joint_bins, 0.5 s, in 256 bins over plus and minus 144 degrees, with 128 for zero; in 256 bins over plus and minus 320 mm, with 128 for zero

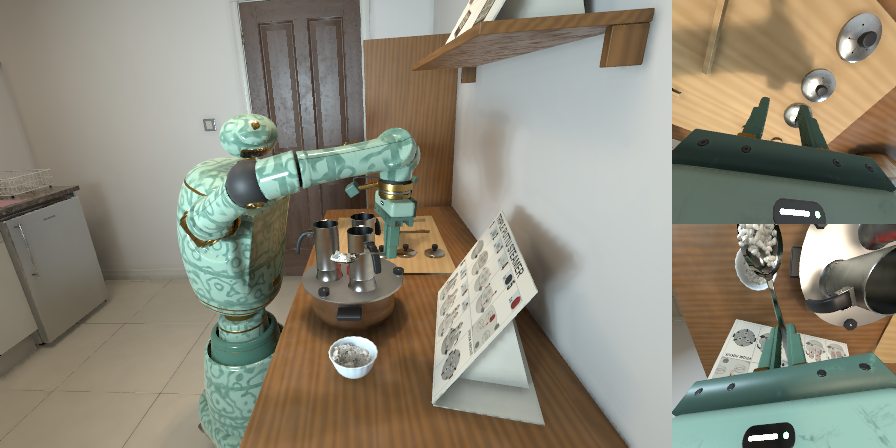R joints 138 34 -118 66 -104 124 -43, 592 -294 1071, -7 -2 -100, -44 90 1, 10. L joints 124 53 -105 100 -112 107 -140, 528 285 948, 0 0 -100, 48 -88 0, 40. Torso joints 217. Base. Camera 694 -1002 1388, -28 90 -33, 96 27 -6

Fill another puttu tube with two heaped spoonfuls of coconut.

133 125 134 139 131 129 126 0 128 128 128 128 128 128 128 93 128 128 128 128
